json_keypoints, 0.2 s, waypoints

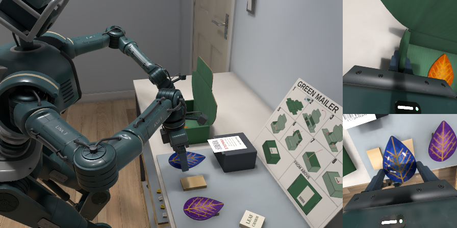R 460 -267 882, 17 -1 -99, -1 -100 0, 87. L 575 158 807, 54 -1 -84, -1 -100 0, 9. Base. Camera 267 -1030 1479, 18 85 -49, 98 -21 0
{"right": {"points": [439.1, -266.1, 999.8, 460.4, -213.4, 881.4, 458.9, -320.1, 881.7]}, "left": {"points": [510.1, 158.5, 908.1, 574.7, 143.1, 807.1, 575.0, 172.1, 807.0]}, "base": [0.0, 0.0, 0.000]}

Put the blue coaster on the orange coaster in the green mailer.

{"right": {"points": [448.2, -217.0, 1009.8, 469.4, -167.2, 891.5, 468.0, -268.0, 891.7]}, "left": {"points": [509.5, 159.0, 906.5, 575.3, 147.8, 806.3, 575.5, 167.8, 806.2]}, "base": [0.0, 0.2, 0.000]}
